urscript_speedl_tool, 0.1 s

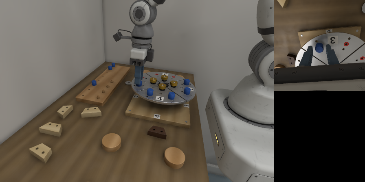R 22 264 542, 0 100 0, 24 0 97, 32. Base. Camera 388, 3 51 86, 100 -6 0

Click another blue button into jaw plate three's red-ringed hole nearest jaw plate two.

speedl(in_tool([0.112, 0.037, -0.050, 0.00, 0.00, 0.00]), a=5)
rq_move(180)
set_base([0.000, 0.000, 0.00])
